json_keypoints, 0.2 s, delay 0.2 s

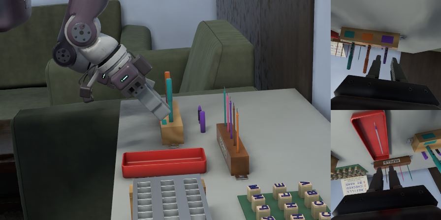R 384 -247 123, 62 -11 -78, 17 98 0, 20. L 413 43 92, 84 -34 -43, 38 93 -1, 30. Base. Camera 165 -1286 466, 20 93 -31, 97 -23 -6
{"right": {"points": [309.5, -234.3, 216.4, 380.3, -266.7, 123.0, 387.2, -227.7, 123.1]}, "left": {"points": [312.7, 84.7, 142.9, 422.4, 66.3, 91.4, 403.6, 20.4, 91.8]}, "base": [0.0, 0.0, 0.000]}

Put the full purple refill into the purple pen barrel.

{"right": {"points": [391.2, -240.3, 269.1, 435.9, -267.1, 159.2, 440.4, -227.8, 158.6]}, "left": {"points": [312.5, 84.7, 142.8, 422.2, 66.3, 91.5, 403.5, 20.4, 91.8]}}
